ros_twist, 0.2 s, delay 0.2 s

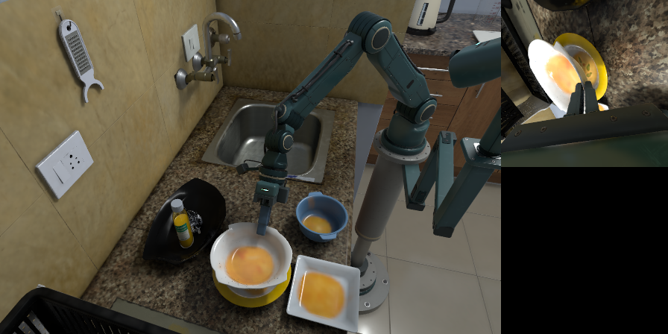R 363 478 951, 4 61 -79, -5 -79 -62, 5. Camera 254 928 1589, 21 -70 -68, -96 -26 -2

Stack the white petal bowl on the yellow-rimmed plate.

twist: {linear: {x: 0.000, y: 0.002, z: -0.067}, angular: {x: -0.06, y: 0.00, z: 0.00}}
gripper: {position: 0.000}
